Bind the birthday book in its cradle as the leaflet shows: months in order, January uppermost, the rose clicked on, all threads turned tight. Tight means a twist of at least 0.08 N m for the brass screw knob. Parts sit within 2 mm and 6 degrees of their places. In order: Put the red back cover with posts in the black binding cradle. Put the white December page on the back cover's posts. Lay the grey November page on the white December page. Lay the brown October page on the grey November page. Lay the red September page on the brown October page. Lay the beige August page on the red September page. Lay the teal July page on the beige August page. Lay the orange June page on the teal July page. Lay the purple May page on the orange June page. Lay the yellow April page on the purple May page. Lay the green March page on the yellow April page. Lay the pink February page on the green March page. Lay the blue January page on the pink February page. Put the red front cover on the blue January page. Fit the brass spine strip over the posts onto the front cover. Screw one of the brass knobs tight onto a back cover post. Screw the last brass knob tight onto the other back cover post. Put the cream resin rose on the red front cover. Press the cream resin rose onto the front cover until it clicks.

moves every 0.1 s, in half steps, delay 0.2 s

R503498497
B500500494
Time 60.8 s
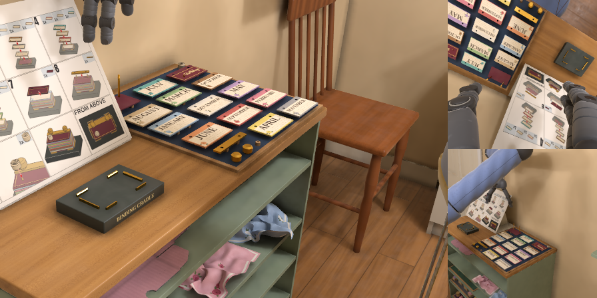C528 R457576519500600500486500401152t500408677i515590678m485590678e546466578

R501496499 B500500479
B500500462
B500500449
B500500444
B500500449
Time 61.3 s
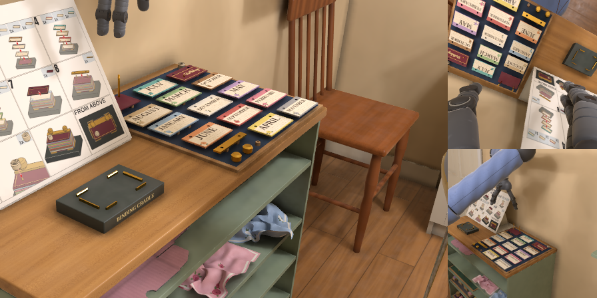C528 R464576533501600500479500402152t500408677i515590678m485590678e555466584

R500498494 B500500461
B500500479
hold
hold
hold
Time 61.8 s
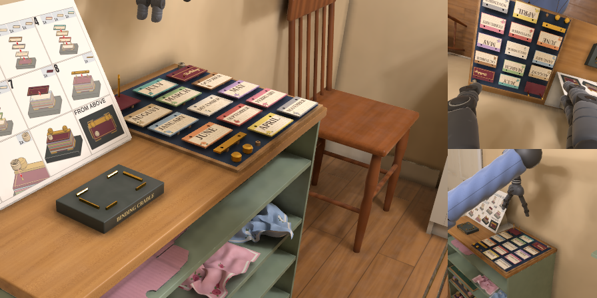C528 R479576556500600500466500406152t500408677i515590678m485590678e579466595

hold
hold
hold
hold
R493508496t500507500i500494500m500494500
R481522497t500512500i500488500m500488500
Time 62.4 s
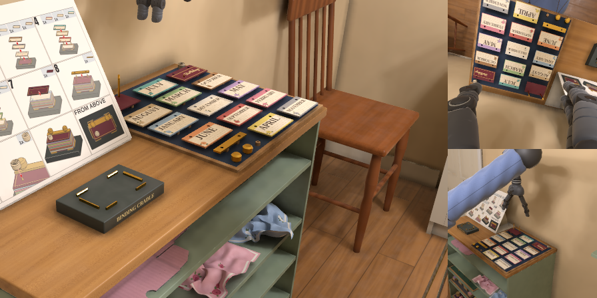C528 R479576556500600500465500406152t500408677i515590678m485590678e579466595

R464546495500502500500t500511500i500489500m500489500
R449566494t500509499i500490499m500490499
R439582493501504501500t500507500i500489500m500489500e433548485
R436584491t500506500i500489500m500489500e430550480
R434582481500502503500t500506500i500488500m500488500e428554475
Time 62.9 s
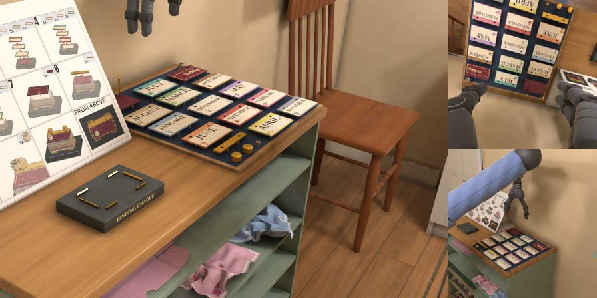C528 R472585555501600500465500406133t500421677i515577678m485577678e570472593

R435574474t500507500i500489500m500489500e431552472
R445560472t500507500i500489500m500489500
R458542475t500508500i500488500m500488500
R475522483t500508500i500490500m500490500
R488510489t500509500i500495500m500495500
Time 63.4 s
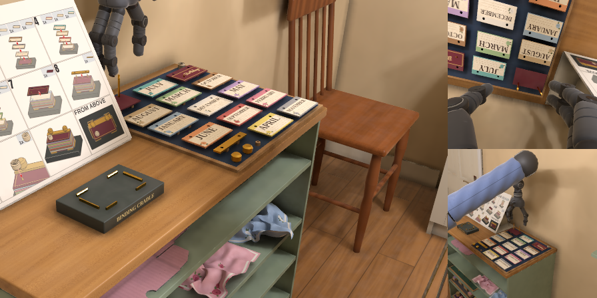C528 R454606551501600500463500407106t500432677i515560678m485560678e552484586

Rt500509500i500497500m500497500
Rt500509500
Rt500501500i500496500m500496500
Rt500510499i500488499m500488499
Rt500502500i500499500m500499500
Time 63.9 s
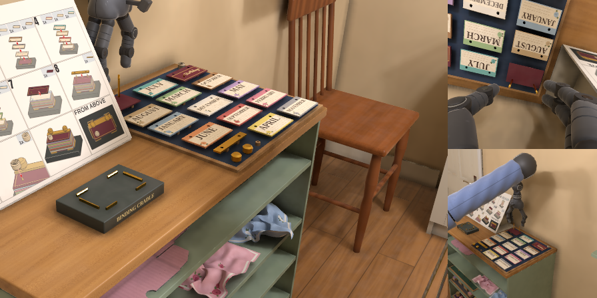C528 R451610549500600500463500407084t500445677i515551678m485551678e548487584

Rt500513498i500494499m500494499
Rt500499500i500506500m500506500
hold
hold
hold
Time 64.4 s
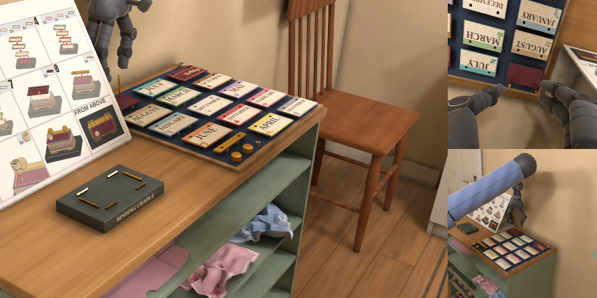C528 R450610549500600500463500407067t500454676i515544678m485544678e549487584

hold
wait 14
R504494496
hold
hold
hold
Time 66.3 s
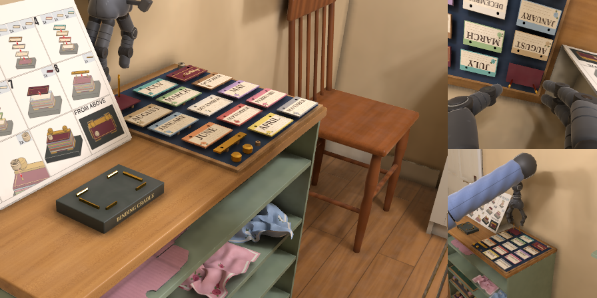C528 R451610549500600500463500407077t500449677i515549678m485549678e549486584

R501506496
R503518497
R503534497
R503544497e485544511
R501546496e485556516
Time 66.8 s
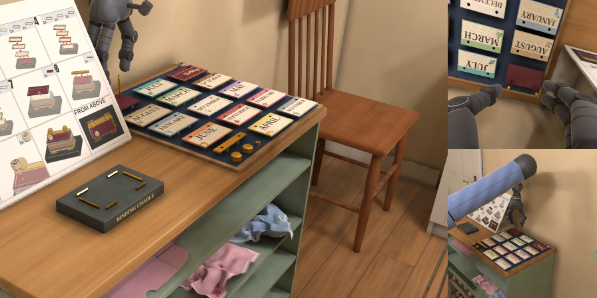C528 R451613549500600500463500407077t500449677i515549678m485549678e548488584

R501538499e488548513
R501524499
R503510497
hold
hold
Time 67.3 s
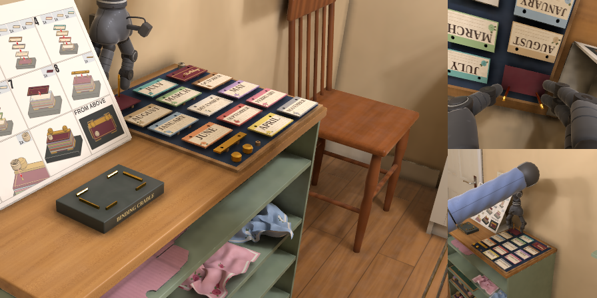C528 R451623549500600500463500407077t500449677i515549678m485549678e546497587

R501498499t500504500i500496500m500496500
Rt500512500i500488500m500488500
Rt500504500i500497500m500497500
Rt500502500i500498500m500498500
Rt500501500i500499500m500499500
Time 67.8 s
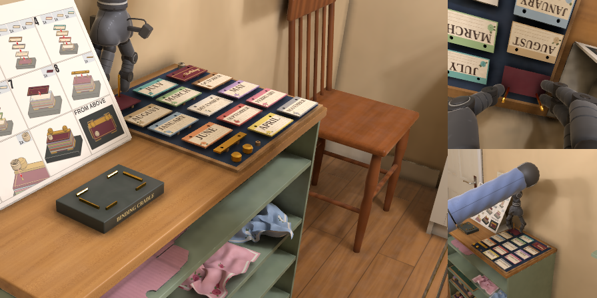C528 R451623548500600500463500407065t500456677i515543678m485543678e546497587

Rt500507499i500495500m500495500
Rt500511498i500491499m500491499
Rt500513498i500491499m500489499
Rt500511498
Rt500512498i500495499m500486498
Ri500496499m500484497
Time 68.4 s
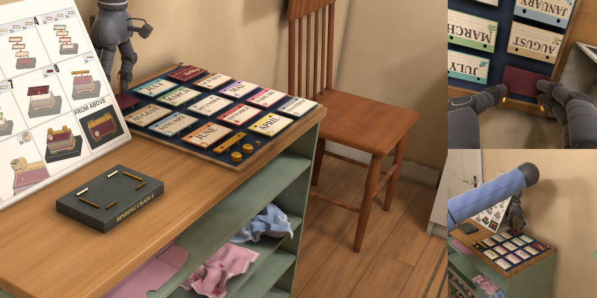C528 R451623548500600500463500407058t500459676i515536677m485544678e546497588

hold
Ri500498500
R500494497t500510498m500485498
R500484497i500500501m500487498
R503472497t500509498i500501500
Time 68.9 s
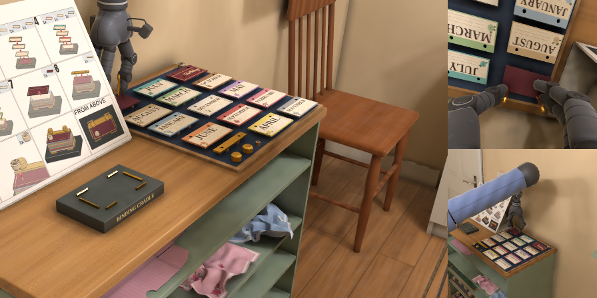C528 R451623548500600500463500407055t500460676i515530676m485544678e546497588

R508454497m500488498
R520442496t500508499i500501500
R545446495i500501500m500486498
R573458493e548470530
R590468484
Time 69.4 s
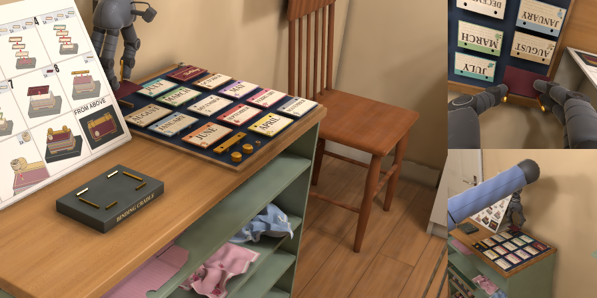C528 R454613548499600500463500407055t500460676i515531677m485545678e549493588

R596476471
R595488457
R594496447e531498522
R586498437e520492510
R578498428e509494502
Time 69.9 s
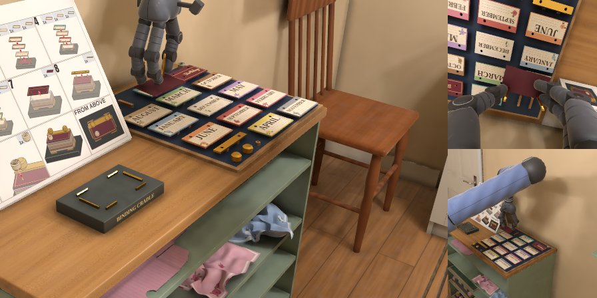C528 R478608541499600500463500407056t500460676i515531677m485545678e564487598

R559502413e484500488
R536504400e462502471
R507506393e442502453
R486506393e432504444
R475506397e429508439
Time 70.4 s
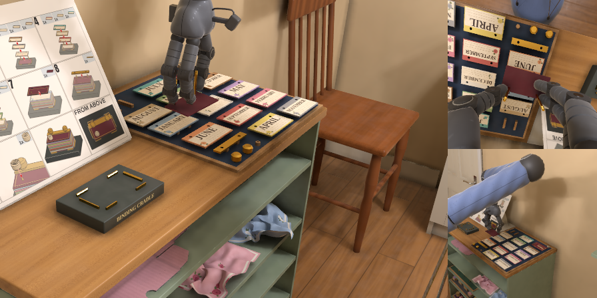C528 R493609520499600501463500407056t500460676i515531677m485544678e563485596

R469506400e430510434
R465508401e433510431
R461506400e435510428
R455506403e437514424
R450508406e439516424
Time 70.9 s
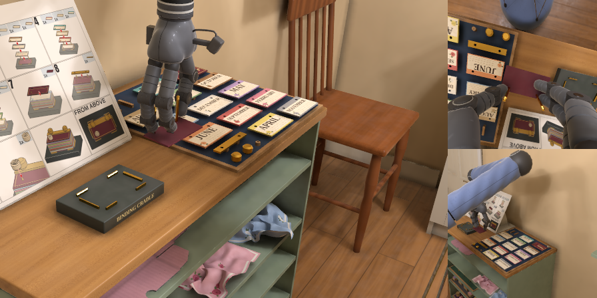C528 R485611493500600501463501407056t500460676i515531677m485544678e544485578

R446508411e442518424
R443508414e446518422
R449510425e454520429
R459512438e463520442
R469510456e474518460
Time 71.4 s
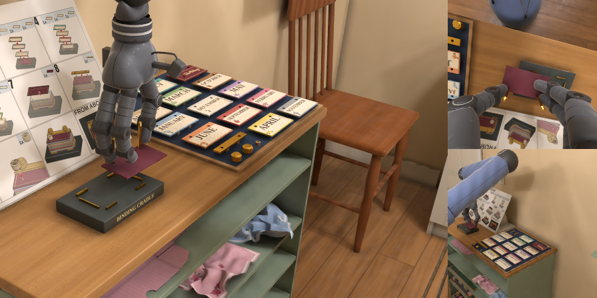C528 R470614470501600501463501407056t500460676i515531677m485544678e527488556

R480508468e482516473
R491506481e489512485
R495502490
R500500494
hold
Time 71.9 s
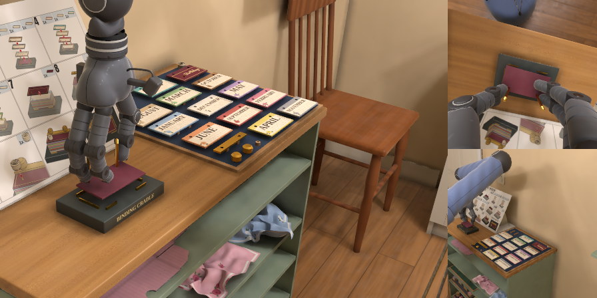C528 R463617461500600500463500407056t500460676i515532677m485544678e521491545

hold
hold
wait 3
R500500500500498500500
R500504500500496500500
R500510500500496500500
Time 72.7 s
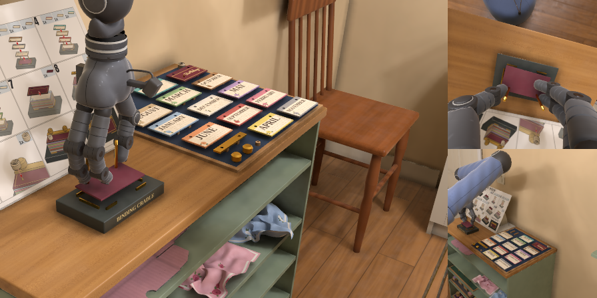C528 R463617460500600500463500407056t500460676i515532677m485544678e521491544

R500514500500494500500
R500514500
R501512499
R501512499
R501510499t500507499m500489499
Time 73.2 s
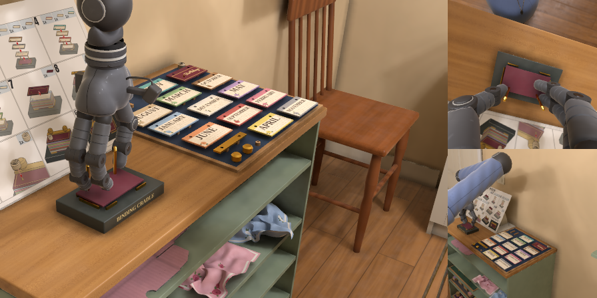C528 R463621461500600500467500406056t500460676i515532677m485544678e520493545

Rt500502500m500496500
R503502497t500499500i500501500m500501500
Rt500498500i500502500m500502500
Rt500497500i500504500m500503500
Rt500496500i500505500m500504500
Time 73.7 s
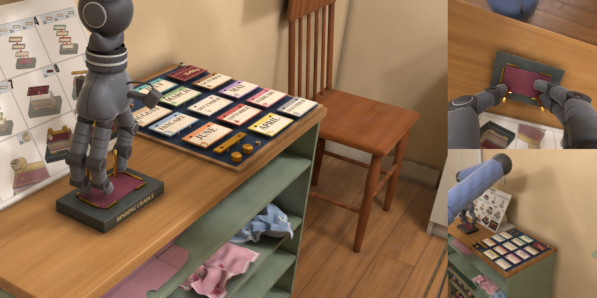C528 R463622461500600500467500406058t500458677i515532677m485546678e519495545

Rt500491500i500514501m500508500
Rt500493500i500514501m500505500
Rm500501500
Rm500497500
hold
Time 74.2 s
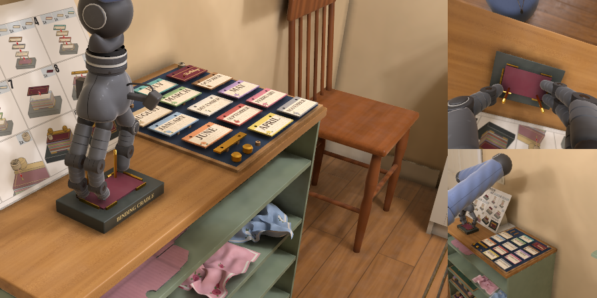C528 R463623461500600500467500406077t500450677i515546678m485552678e519495545

hold
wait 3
R501484499t500492500i500509501m500508500
R501466499t500486500i500514501m500513500
R503440503i500513500e516464501
R508424512e526452510
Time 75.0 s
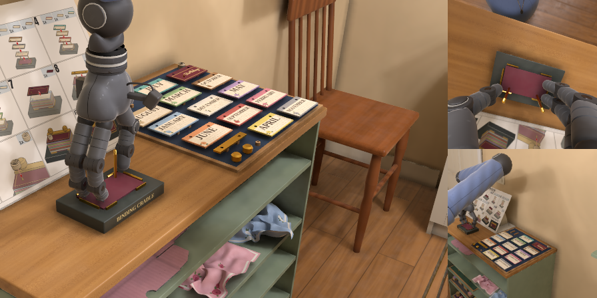C528 R463622461500600500467500406080t500448677i515550678m485551678e520494545

R523440543e535464542
R541470577i500501500e543482574
R549494595e547496588
R550502599e550502588
R550504597e553502585
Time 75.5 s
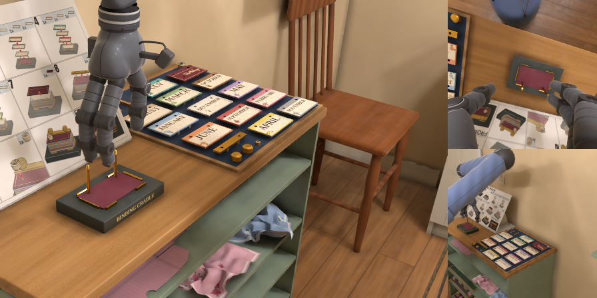C528 R468608470499600500467500406104t500436677i515563678m485562678e528485554

R550502594e557502581
R552502595e559504580
R552504598e564506579
R552504598e568506577
R550504597e570508574
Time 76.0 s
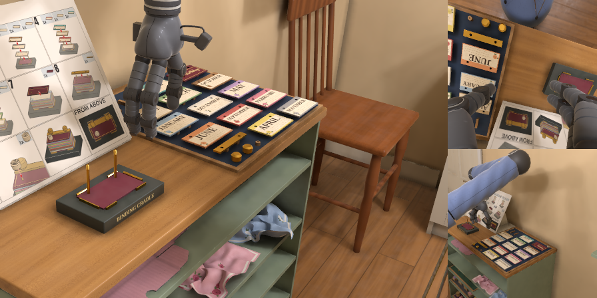C528 R482609497499600500467499406104t500436677i515563678m485562678e544484577

R549502595e573512574
R549504595e573514568
R546508598501504499500e574516564
R541512601501508499500e574520561
R528520601503516500500e565528556
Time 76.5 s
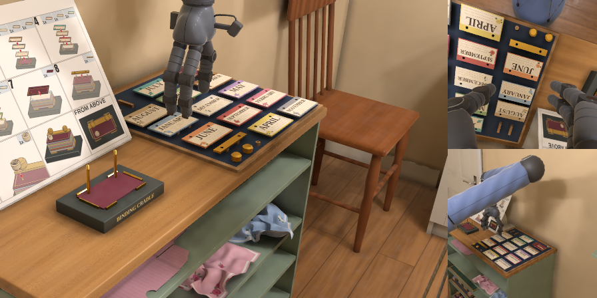C528 R495611523499600499467499406104t500436677i515563678m485562678e564486598

R519524598503522500500e558532549
R511524583501524499500e544530537
R506520562501520499500
R502510537503512500500
R501504517503506500500
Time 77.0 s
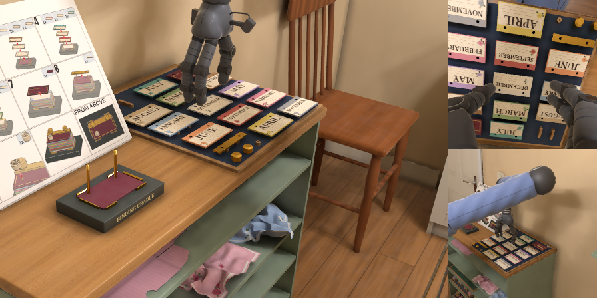C528 R502617549500600499453499412105t500436677i515563678m485562678e582492612

R500500506501504501500
hold
hold
hold
R501496496
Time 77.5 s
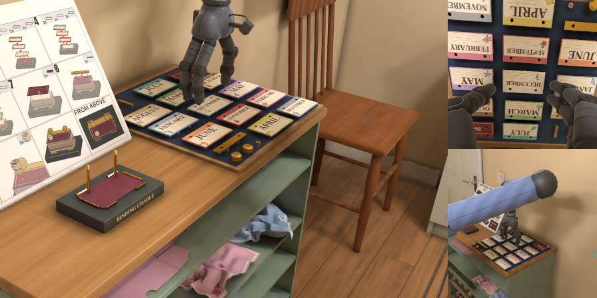C528 R502619555500600500447500415105t500436677i515563678m485562678e585495614

hold
hold
hold
R497506497
R494516497500498500500
R494524497
